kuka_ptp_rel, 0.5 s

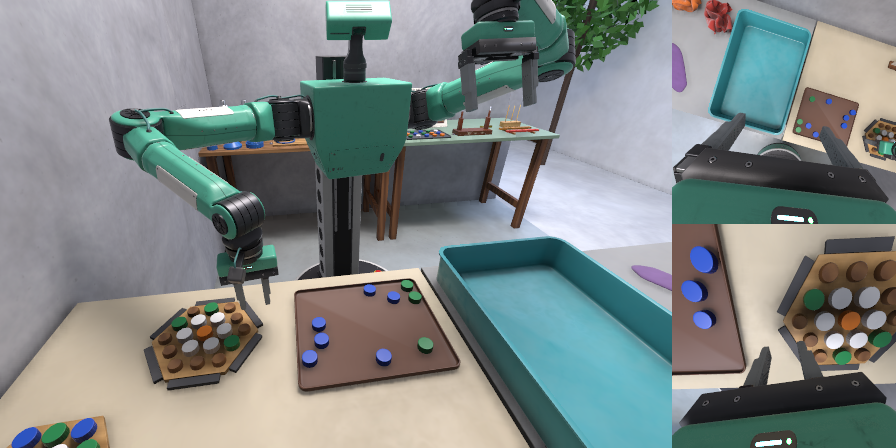R joints 101 65 -113 102 -88 76 37, 557 -411 845, -1 0 -100, -2 -100 0, 39. L joints 117 22 -81 86 93 -102 63, 621 59 1230, 39 1 -92, -4 -100 -3, 110. Torso joints 558. Base. Camera 1081 -391 1313, -83 26 -50, 30 95 -1

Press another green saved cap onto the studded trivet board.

R: PTP_REL {A1 -2.05, A2 -15.90, A3 1.72, A4 -7.74, A5 2.87, A6 -1.17, A7 7.64}
L: PTP_REL {A1 -0.02, A2 -0.01, A3 -0.01, A4 0.10, A5 -0.02, A6 0.01, A7 0.10}
